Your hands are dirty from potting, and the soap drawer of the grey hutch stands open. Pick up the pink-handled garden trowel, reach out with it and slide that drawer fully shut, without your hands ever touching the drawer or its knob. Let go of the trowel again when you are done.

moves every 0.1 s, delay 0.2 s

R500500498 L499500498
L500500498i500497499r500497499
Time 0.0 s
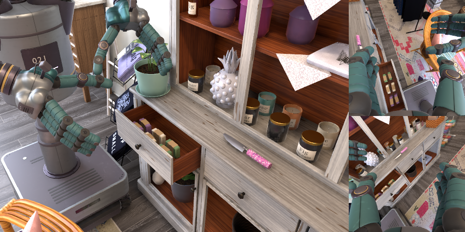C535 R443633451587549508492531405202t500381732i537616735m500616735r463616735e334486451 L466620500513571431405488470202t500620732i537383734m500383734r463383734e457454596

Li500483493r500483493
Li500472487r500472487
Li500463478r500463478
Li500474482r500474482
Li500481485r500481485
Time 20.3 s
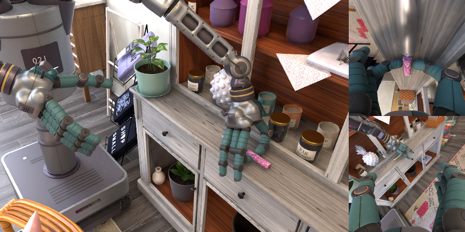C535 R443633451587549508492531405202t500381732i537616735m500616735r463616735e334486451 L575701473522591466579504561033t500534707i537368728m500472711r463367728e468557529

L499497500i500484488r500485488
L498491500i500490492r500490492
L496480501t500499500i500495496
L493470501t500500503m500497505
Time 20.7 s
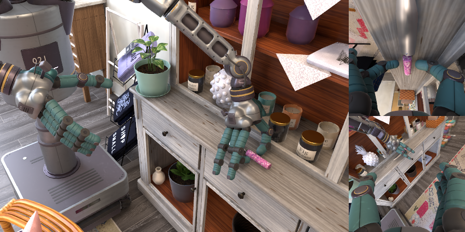C535 R443633451587549508492531405202t500381732i537616735m500616735r463616735e334486451 L575701473522591466579504561048t500541708i537341711m500464711r463341711e468557529

L488464502t500504511i500499499m500492515
L482463501t500512523m500487523
L474465501t500516519m500486517
L468467499m500491508
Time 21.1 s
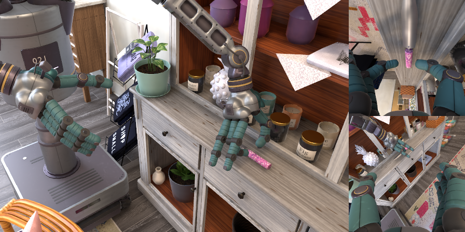C535 R443633451587549508492531405202t500381732i537616735m500616735r463616735e334486451 L572690474523591465579504561054t500542713i537336707m500459718r463336707e466543526

L464469498t500508504
L464471498502500502500t500502500
L467475498t500499499m500499500
L472479498
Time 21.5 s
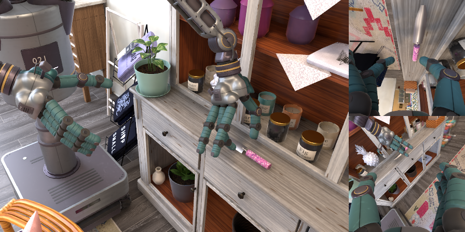C535 R443633451587549509492531405202t500381732i537616735m500616735r463616735e334486451 L560676475524590464579503561085t500559733i537336707m500446734r463336707e458523522

L480485498
L487491498
L494497498
hold
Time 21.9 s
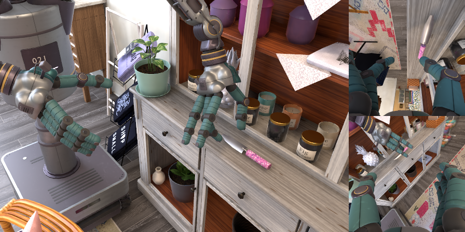C535 R443633451587549508492531405202t500381732i537616735m500616735r463616735e334486451 L549667475524591465579503562085t500558732i537336707m500445734r463336707e450509520

hold
L500500499
hold
hold
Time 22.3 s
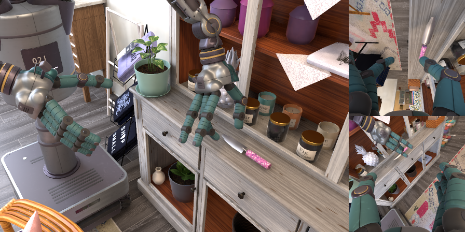C535 R443633451587549508492531405202t500381732i537616735m500616735r463616735e334486451 L547666474522591466579504561084t500558732i537336707m500445734r463336707e449509519

L500499499
hold
hold
hold
hold
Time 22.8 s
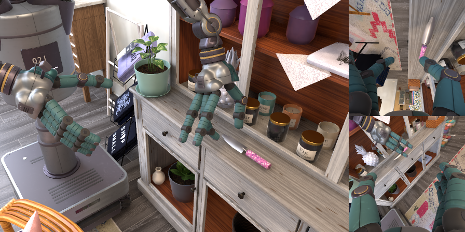C535 R443633451587549508492531405202t500381732i537616735m500616735r463616735e334486451 L547666474522591466579504561084t500558732i537336707m500445734r463336707e449509519

hold
hold
hold
L500500499
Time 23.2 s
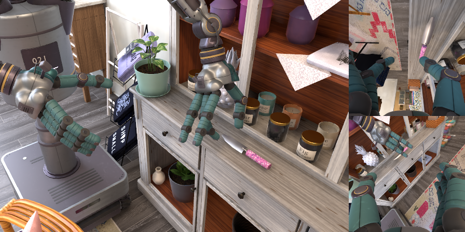C535 R443633451587549508492531405202t500381732i537616735m500616735r463616735e334486451 L547666474522591466579504561084t500558732i537336707m500445734r463336707e449509519

hold
hold
hold
hold
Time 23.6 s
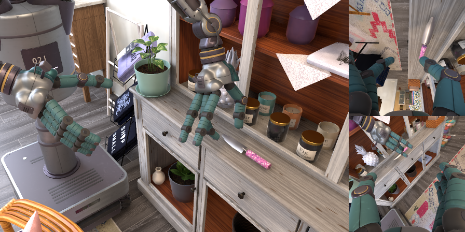C535 R443633451587549508492531405202t500381732i537616735m500616735r463616735e334486451 L547666474522591466579504561084t500558732i537336707m500445734r463336707e449509519

done
